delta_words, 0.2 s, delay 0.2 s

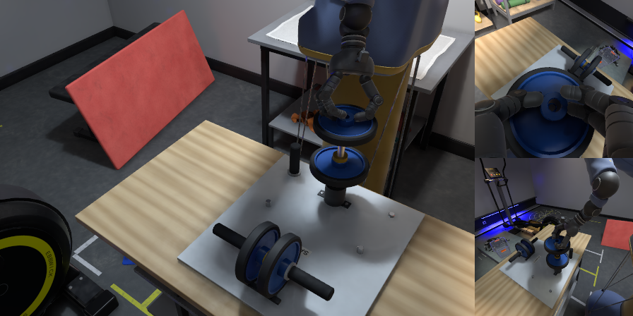R 242 640 890, -12 74 -66, -99 -15 1, 30, tips 0 -28 159, 15 19 158, -15 31 161. Camera 947, -3 64 76, 100 5 0

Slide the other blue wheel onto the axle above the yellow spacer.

R down 58 close 14t500506498i500501500m500489496
